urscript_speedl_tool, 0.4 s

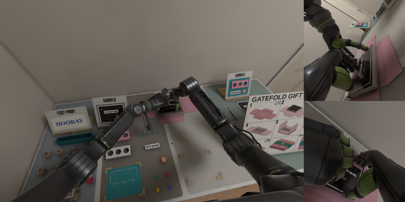R 132 588 495, 3 99 -11, -17 12 98, 81, tips 15 0 124, 21 98 125, 4 94 125, -13 94 121, -28 95 107. L 70 591 482, 29 80 53, -83 49 -28, 16, tips 13 -34 123, 21 -64 125, 4 -65 125, -12 -65 121, -27 -67 109. Base. Head -7 49. Camera 1424, 0 76 66, 100 0 0

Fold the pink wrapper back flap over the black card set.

speedl(in_tool([0.000, 0.037, -0.048, 0.00, 0.00, 0.00]), a=5) # right
rq_move(7) # right
set_thumb([0.000, -0.011, 0.000]) # right
set_index([0.000, 0.006, 0.001]) # right
set_middle([-0.002, 0.017, 0.000]) # right
set_ring([0.000, 0.012, 0.000]) # right
set_little([0.000, 0.010, -0.007]) # right
speedl(in_tool([0.000, 0.000, 0.000, 0.00, 0.00, 0.00]), a=5) # left
rq_move(123) # left
set_thumb([0.000, 0.003, 0.000]) # left
set_index([0.000, 0.000, 0.000]) # left
set_middle([0.000, 0.000, 0.000]) # left
set_ring([0.000, 0.000, 0.000]) # left
set_little([0.000, 0.000, 0.000]) # left
set_base([0.000, 0.000, 0.000])
set_head([0.00, 0.00])
